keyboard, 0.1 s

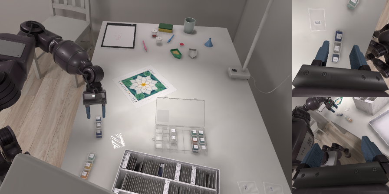R -420 628 105, 44 32 84, 75 39 -54, 94. L -172 838 725, 8 83 -55, -99 -1 -15, 52. Camera 929, 3 70 71, 100 -5 0

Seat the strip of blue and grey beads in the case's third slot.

L> d2 f11 s3
